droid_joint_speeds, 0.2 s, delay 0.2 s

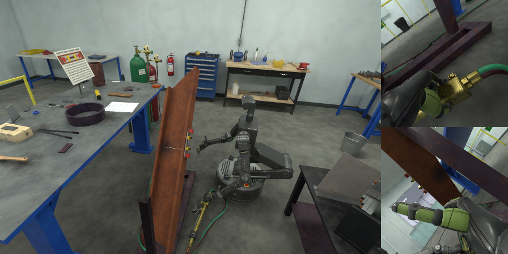R joints 25 3 -23 48 122 -82 -24, 414 44 457, -62 76 18, 79 59 18, 79, tips 115 6 68, 21 100 126, 4 100 126, -12 100 121, -33 99 105. L joints -19 25 3 62 89 -24 -66, 260 386 106, 0 -14 -99, -100 5 -1, 23, tips 16 -23 124, 18 -77 126, 6 -45 63, -10 -42 57, -22 -41 51. Torso joints 26. Base. Camera 55 1682 1703, 26 -82 -50, -95 -32 3

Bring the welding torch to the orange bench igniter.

[0.00, 0.00, 0.00, -0.01, 0.00, 0.00, 0.00, 0.18, 0.000, 0.000, 0.000, 0.000, 0.000, 0.000, 0.000, 0.000, 0.000, 0.000, 0.000, 0.000, 0.000, 0.000, 0.000, -0.25, 0.25, 0.11, 0.46, 0.12, -0.27, 0.46, 0.92, 0.000, 0.000, 0.000, 0.000, 0.000, 0.000, 0.000, 0.000, 0.000, 0.000, 0.000, 0.000, 0.000, 0.000, 0.000, 0.001, 0.000, 0.000, 0.00]
